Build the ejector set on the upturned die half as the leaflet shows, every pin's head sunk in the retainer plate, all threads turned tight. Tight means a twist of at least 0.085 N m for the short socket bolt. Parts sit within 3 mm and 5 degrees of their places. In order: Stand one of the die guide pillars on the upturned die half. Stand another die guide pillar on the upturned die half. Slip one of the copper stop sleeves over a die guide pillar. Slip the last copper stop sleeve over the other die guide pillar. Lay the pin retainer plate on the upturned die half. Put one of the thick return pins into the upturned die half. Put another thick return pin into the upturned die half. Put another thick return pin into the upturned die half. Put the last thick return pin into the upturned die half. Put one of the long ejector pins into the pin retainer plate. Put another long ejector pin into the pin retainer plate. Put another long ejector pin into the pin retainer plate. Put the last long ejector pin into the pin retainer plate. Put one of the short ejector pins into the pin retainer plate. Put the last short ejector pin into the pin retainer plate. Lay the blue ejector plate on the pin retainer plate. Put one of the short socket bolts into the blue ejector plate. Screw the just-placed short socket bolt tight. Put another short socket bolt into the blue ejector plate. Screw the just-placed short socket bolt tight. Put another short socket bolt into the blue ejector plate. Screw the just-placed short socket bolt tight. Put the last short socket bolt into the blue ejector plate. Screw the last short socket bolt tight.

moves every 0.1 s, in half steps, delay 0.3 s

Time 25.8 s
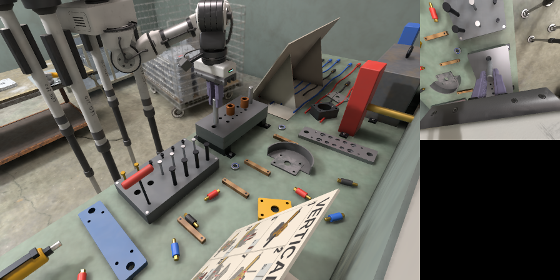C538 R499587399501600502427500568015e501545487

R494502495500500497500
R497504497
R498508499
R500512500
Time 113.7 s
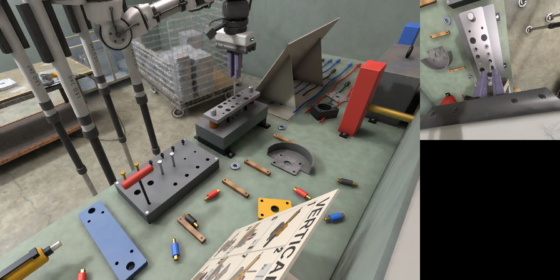C538 R514576422500600501427500568011e489527508

R500514500
R500518500
R502528501
R502538501
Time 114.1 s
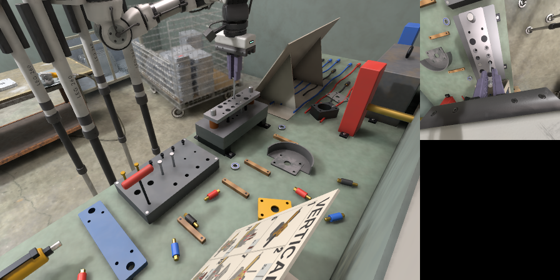C538 R514578422500600501427500568011e490528508

R500544500
R500544500
R500544500
R500542503
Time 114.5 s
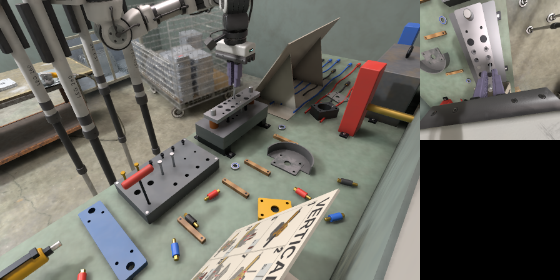C538 R514586422500600501427500568011e490531508

R500532503
R500518500
hold
R500502500
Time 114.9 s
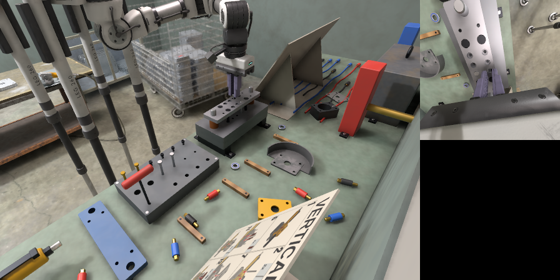C538 R514593422500600501427500568011e491535509

hold
hold
R500500500502500501512
hold
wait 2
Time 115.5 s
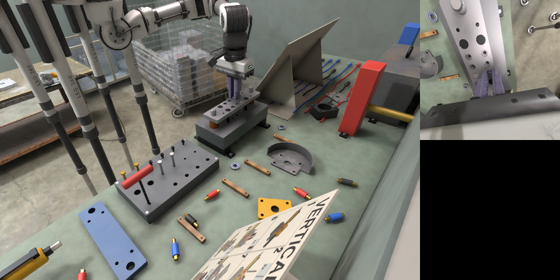C538 R514594422500600501427499568011e491536509

hold
hold
hold
hold
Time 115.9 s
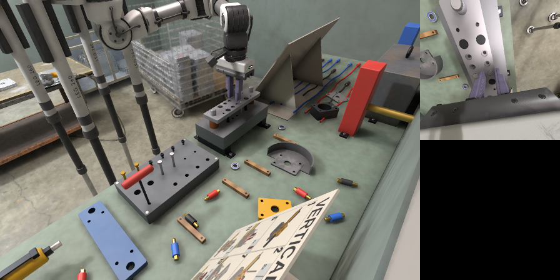C538 R514594422500600501427499568023e491535508

R498488499
R495476493
R481462476
R464458453
R446470433
R435488422
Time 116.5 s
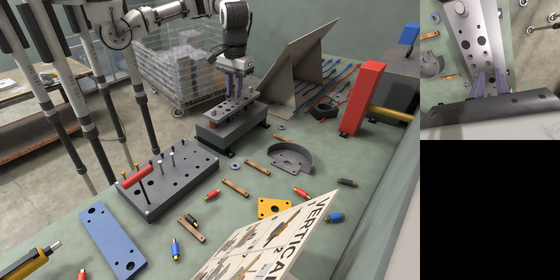C538 R512588419500600501427499568023e491533507

R432502416
R431510415
R432516416
R432518416498500499500
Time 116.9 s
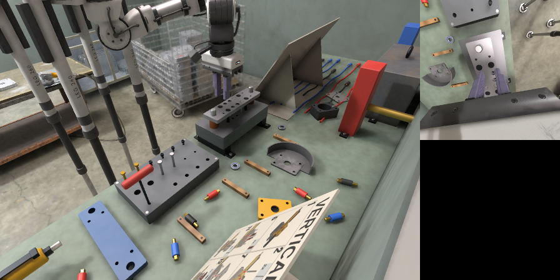C538 R501586405500600502427499568023e496529494

R432518416
R432516416
R433516415
R434520417
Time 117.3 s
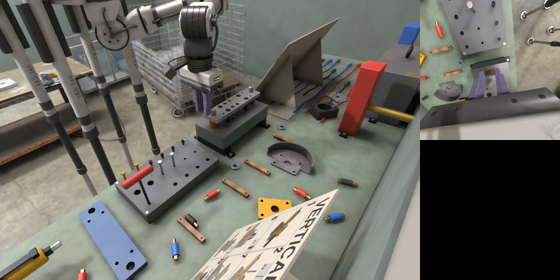C538 R487589388501600501427500568023e500529476

R437524423
R446530433
R467530459
R486528483e499522476
